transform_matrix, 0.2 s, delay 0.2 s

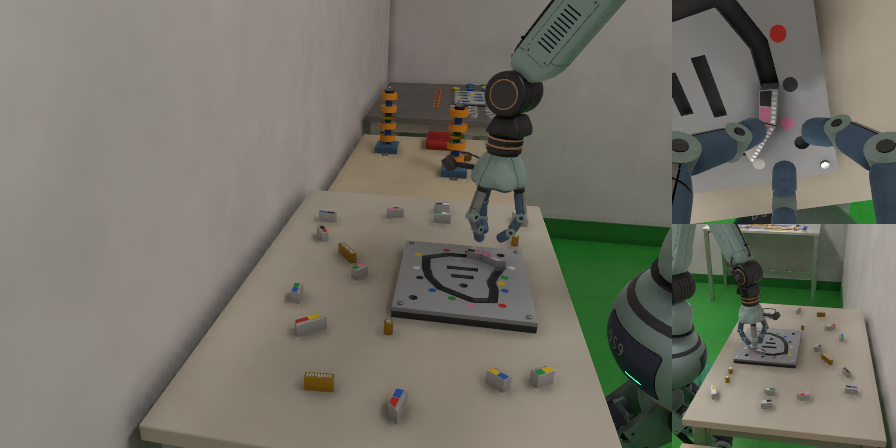R 246 -164 70, 6 1 -100, -85 -53 -5, 29, tips 0 -22 147, 20 11 146, -20 12 147. Base. Camera 574 731 484, -5 -91 -40, -100 5 0
matrix: 0.531 -0.846 0.058 0.246 -0.847 -0.531 0.007 -0.164 0.025 -0.053 -0.998 0.070; gripper: 0.029; thumb: 0.000 -0.022 0.147; index: 0.020 0.011 0.146; middle: -0.020 0.012 0.147
base: 0.000 0.000 0.000

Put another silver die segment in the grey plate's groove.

matrix: 0.970 -0.241 0.034 0.255 -0.242 -0.970 0.032 -0.211 0.025 -0.040 -0.999 0.070; index: 0.019 0.011 0.146; middle: -0.019 0.012 0.146
